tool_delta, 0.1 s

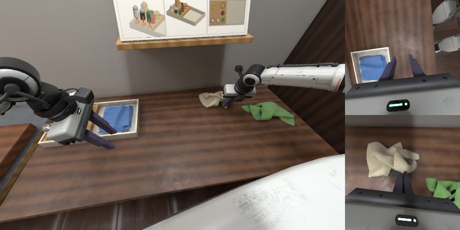R 301 485 510, 1 92 39, 100 0 -2, 2. L -209 370 219, 25 96 12, 15 8 -98, 45. Base. Head -19 49. Camera 1302, 0 75 66, 100 0 0

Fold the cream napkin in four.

R497501504500499500498 L500499501500500500500 B500500500 E501500
